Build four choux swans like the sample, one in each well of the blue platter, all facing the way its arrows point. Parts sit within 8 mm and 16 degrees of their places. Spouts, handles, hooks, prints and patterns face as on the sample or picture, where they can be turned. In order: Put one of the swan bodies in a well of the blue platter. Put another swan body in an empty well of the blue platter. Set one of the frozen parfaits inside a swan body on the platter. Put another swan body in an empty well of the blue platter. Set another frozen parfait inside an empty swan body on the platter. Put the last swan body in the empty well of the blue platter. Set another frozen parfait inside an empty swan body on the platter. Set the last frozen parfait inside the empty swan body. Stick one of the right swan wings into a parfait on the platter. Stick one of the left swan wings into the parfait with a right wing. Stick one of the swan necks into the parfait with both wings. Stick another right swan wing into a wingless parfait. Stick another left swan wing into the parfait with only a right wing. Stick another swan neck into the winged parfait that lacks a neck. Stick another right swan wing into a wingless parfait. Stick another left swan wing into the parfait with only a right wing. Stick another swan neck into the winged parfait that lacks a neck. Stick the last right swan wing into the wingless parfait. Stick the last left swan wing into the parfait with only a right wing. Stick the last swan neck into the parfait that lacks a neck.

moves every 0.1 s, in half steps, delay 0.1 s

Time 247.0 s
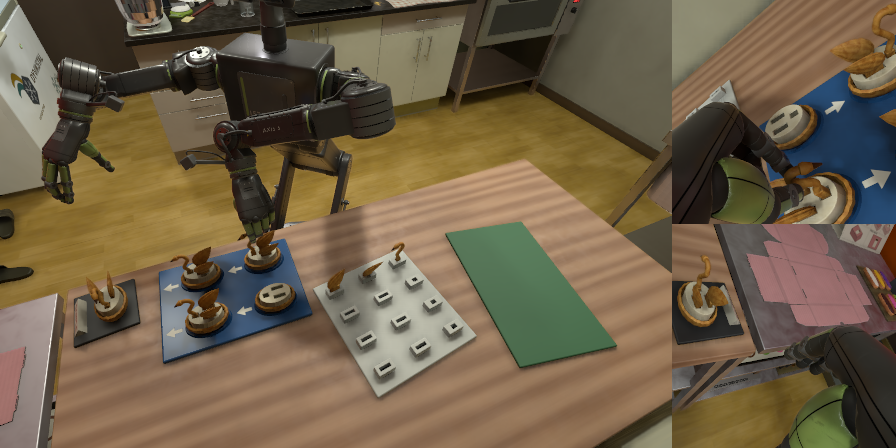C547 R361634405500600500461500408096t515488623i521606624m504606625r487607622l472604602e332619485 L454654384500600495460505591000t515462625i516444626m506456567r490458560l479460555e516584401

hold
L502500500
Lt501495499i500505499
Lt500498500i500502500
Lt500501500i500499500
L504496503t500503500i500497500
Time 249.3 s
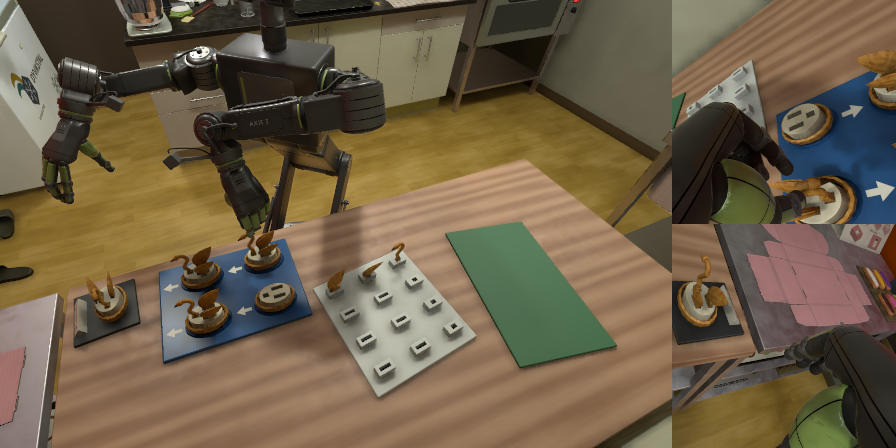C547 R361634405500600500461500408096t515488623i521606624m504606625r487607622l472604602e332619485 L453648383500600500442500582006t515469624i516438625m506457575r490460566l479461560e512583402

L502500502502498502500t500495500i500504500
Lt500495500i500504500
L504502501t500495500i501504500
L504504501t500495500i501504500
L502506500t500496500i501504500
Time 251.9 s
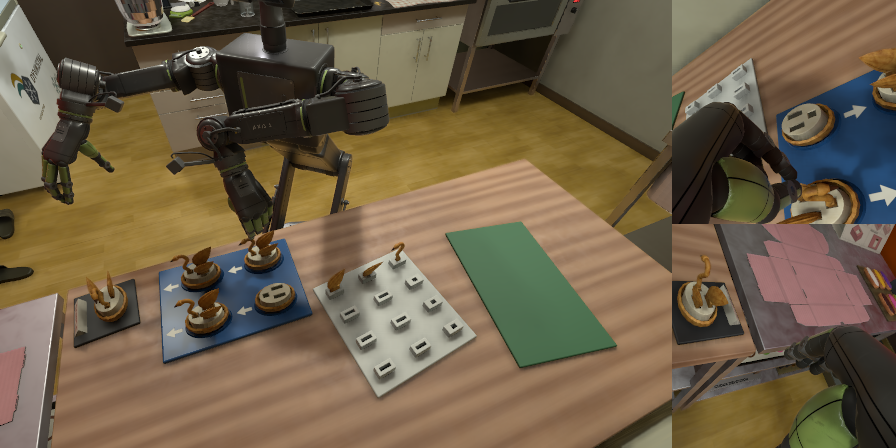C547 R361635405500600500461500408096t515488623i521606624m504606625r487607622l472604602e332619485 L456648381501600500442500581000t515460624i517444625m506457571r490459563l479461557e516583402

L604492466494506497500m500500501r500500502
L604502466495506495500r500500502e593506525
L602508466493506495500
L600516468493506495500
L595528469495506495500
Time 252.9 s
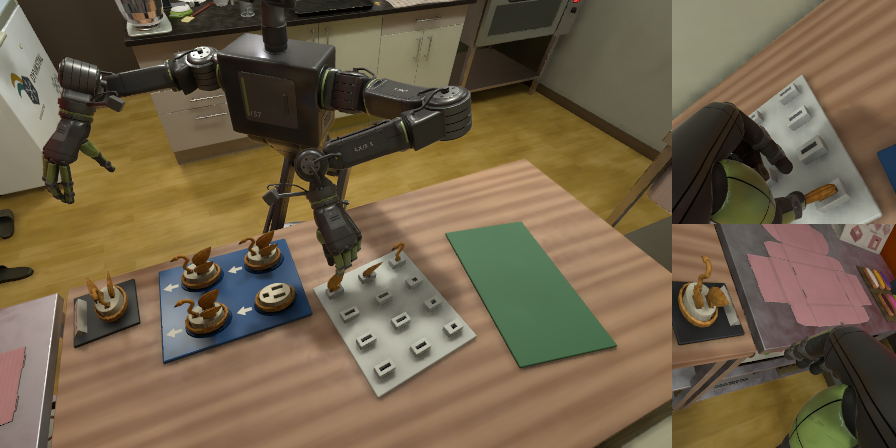C547 R361634405500600500461500408096t515488623i521606624m504606625r487607622l472604602e332620485 L502658365506599490451512586008t515470624i515436625m507457574r490459566l479461559e557592414

L500504502
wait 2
L500498502
L500500502
L500508502
L500520500498500502500
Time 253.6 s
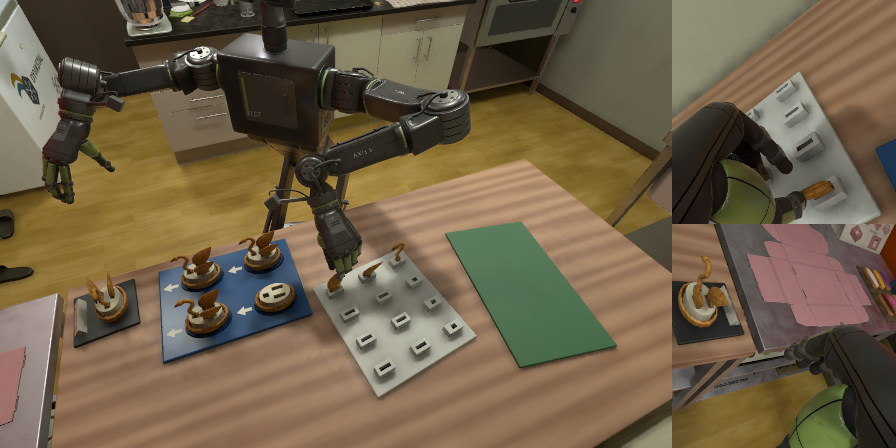C547 R361634405500600500461500408096t515488623i521606624m504606625r487607622l472604602e332620485 L502661365507599489451513586008t515470624i515436625m507457574r490459566l479461559e557594413

L500532500
L502536502
L502528502
L502514502
L500504502
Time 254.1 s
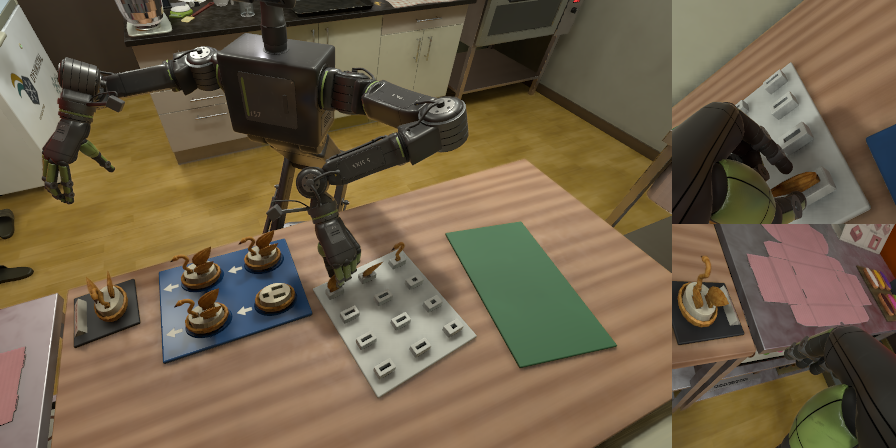C547 R361634405500600500461500408096t515488623i521606624m504606625r487607622l472604602e332620485 L502668364506599489451513586008t515470624i515436625m507457574r490459566l479461559e556597411

hold
hold
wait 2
L502498500
L504498501
hold
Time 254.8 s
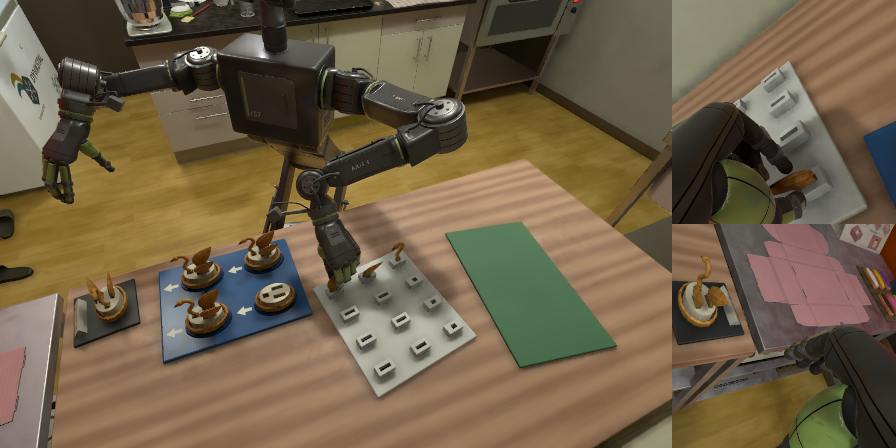C547 R361634405500600500461500408096t515488623i521606624m504606625r487607622l472604602e332620485 L502669364506599489451513586008t515470624i515436625m507457574r490459566l479461559e556598411

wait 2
Lt500496500i501505500
hold
Lt500496500i501505500
Lt500496500i500505500
Li500505500
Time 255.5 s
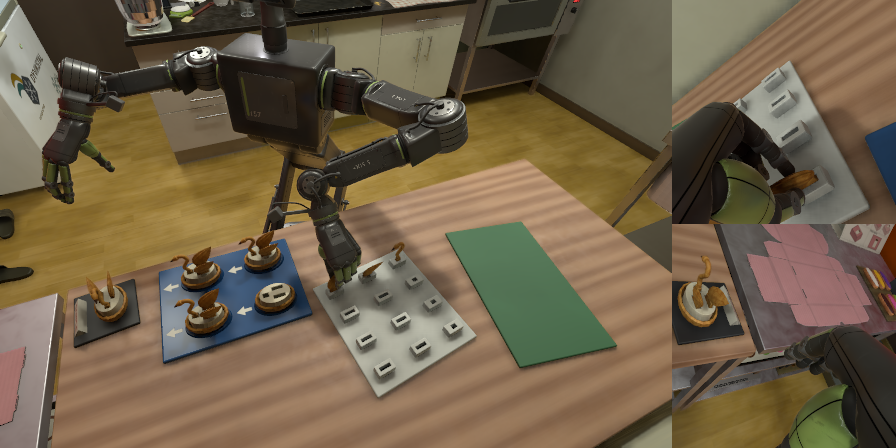C547 R361634405500600500461500408096t515488623i521606624m504606625r487607622l472604602e332620485 L503669364506599489451513586002t515466624i516441625m507457574r490459566l479461559e556598411

Lt500500499i500502500
Lt500496499i501505498m500500499r500500499l500500499
Lt501493498i501507497m500500497r500500497l501500497
Lt501492498
Lm500500497r500500497l501500497
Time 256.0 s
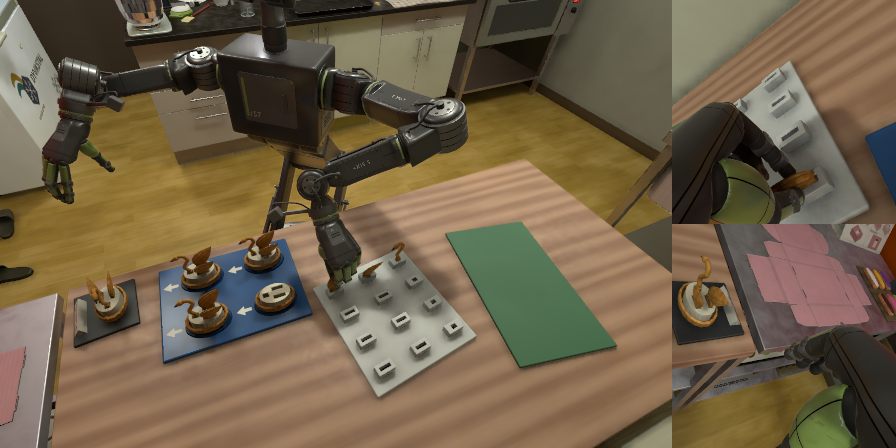C547 R361634405500600500461500408096t515488623i521606624m504606625r487607622l472604602e332620485 L503669364506599488451513586000t515465624i516444625m507457573r490459564l479461558e556598411

Lm500500497r500500497
Li501507498m500500497l500500498
Lm500500497r500500497l500500498
L502492502t500495498i501506498m500500497l500499498
L502482502t500495499m500500497r499499498
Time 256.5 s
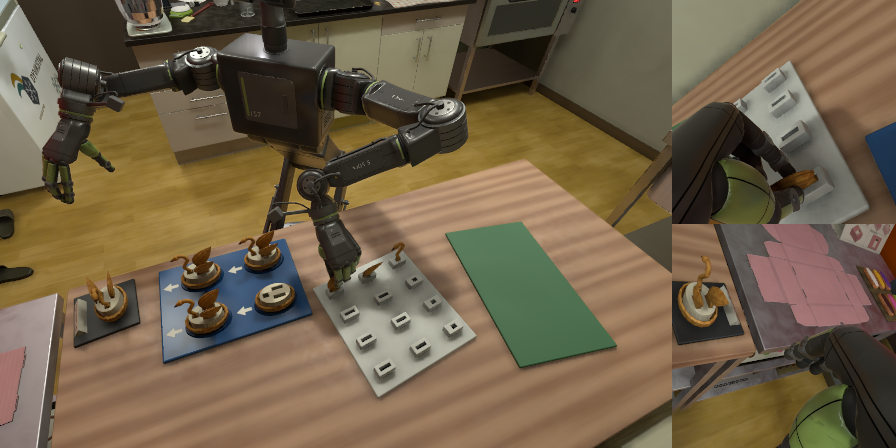C547 R361634405500600500461500408096t515488623i521606624m504606625r487607622l472604602e332620485 L503669364506599488451513586000t515464624i516444625m507456568r491460560l479461554e556598411

L500472502i501505498m500499498e501484504
L498466502500502500500t500495499r500499500e503478507
L486458501500504500500m500500501l500500501
L469448500500506500500t501496499i501504499r500499501
L446444496498510498500
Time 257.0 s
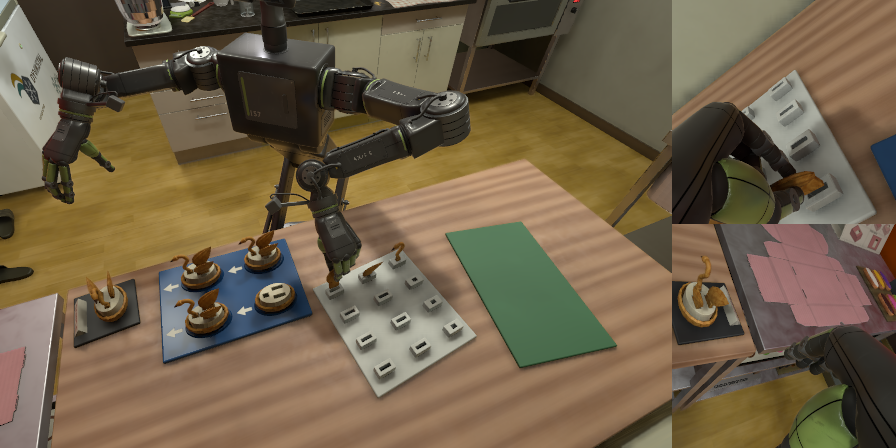C547 R361634405500600500461500408096t515488623i521606624m504606625r487607622l472604602e332620485 L501662364506599488452513587000t515465624i516444625m507456566r490459559l479459553e557594413

L424450494498510498500m500500501r500500501
L408464493498510500500e425470468
L403478494498510500500i500504499e418476469
L414494494498510500500e426490472
L432514496500510500500e439504477
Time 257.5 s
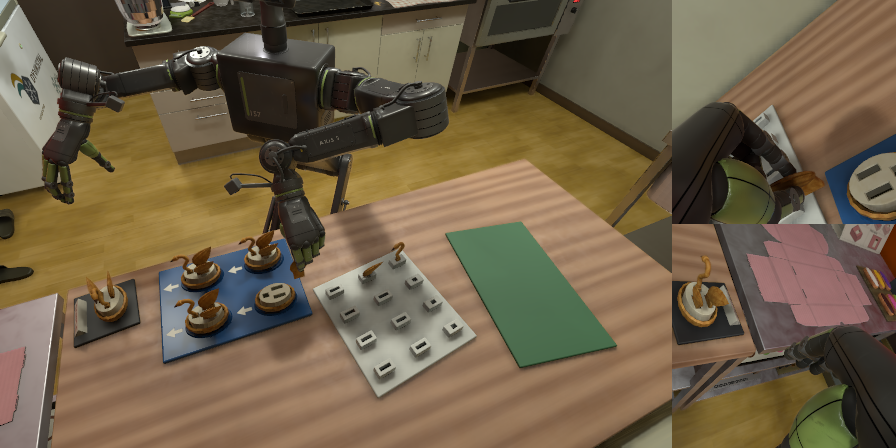C547 R361634405500600500461500408096t515488623i521606624m504606625r487607622l472604602e332620485 L481651363506599486460515591000t515465624i516443626m507456567r490459560l478460554e540587406

L458524498498508500500
L484528501498506500500
L498522502
hold
hold
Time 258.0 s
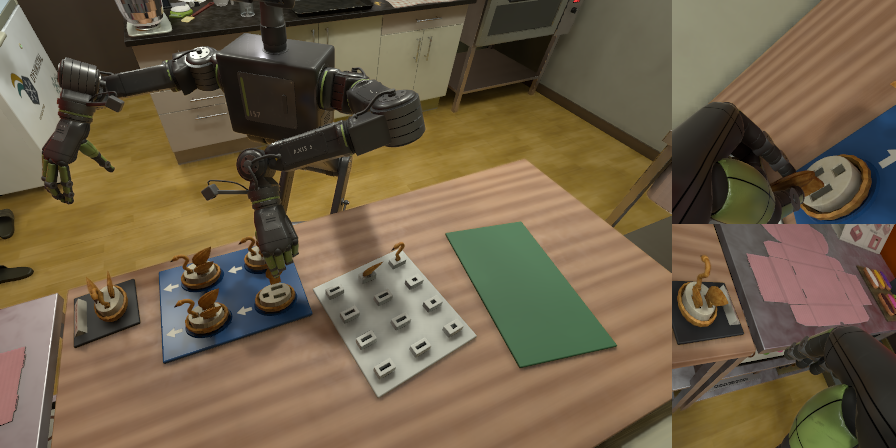C547 R361634405500600500461500408096t515488623i521606624m504606625r487607622l472604602e332620485 L470657362506599486466516593000t515465624i516443626m507456567r490459560l478460554e531589402

hold
L504500501502498502500
L504504499503494505500
L507508497503490505500
L504510499
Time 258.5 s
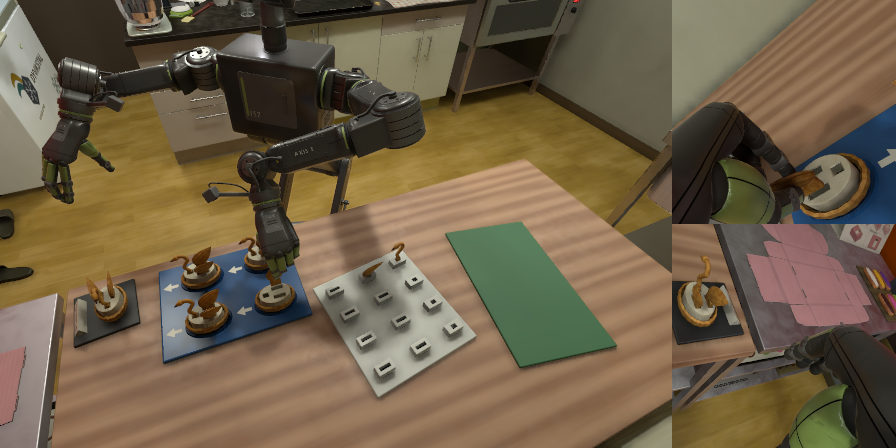C547 R361634405500600500461500408096t515488623i521606624m504606625r487607622l472604602e332620485 L470658362505599487463514592000t515465624i516443626m507456567r490459560l478460554e531590402

L502510500
L502508500
L502508502
L502510502
L502510502
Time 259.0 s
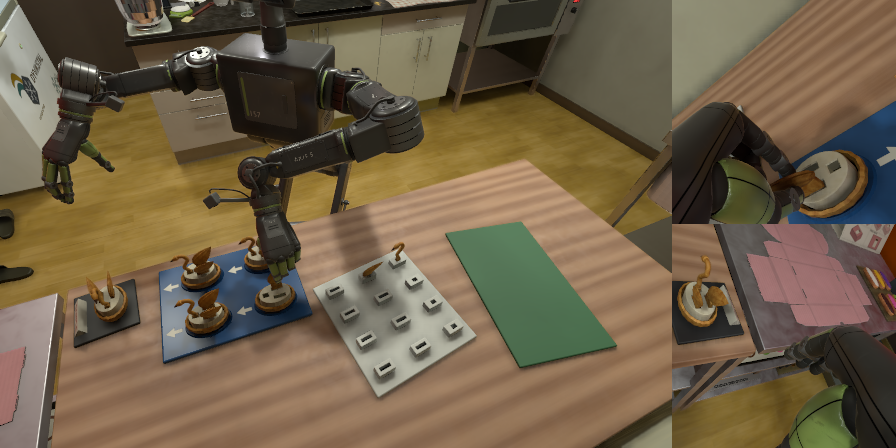C547 R361634405500600500461500408096t515488623i521606624m504606625r487607622l472604602e332620485 L470661361504599488461513591000t515465624i516443626m507456567r490459560l478460554e531591401

L502510500
L502498502
hold
L502494500
hold
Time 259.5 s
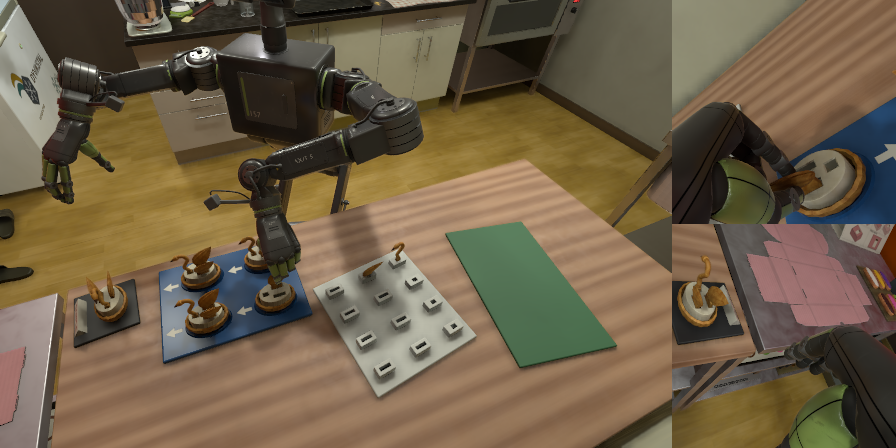C547 R361634405500600500461500408096t515488623i521606624m504606625r487607622l472604602e332620485 L470662361504599488462513591000t515464624i516443626m507456567r490459560l478460554e530592401

hold
hold
hold
L502500502
L502502502
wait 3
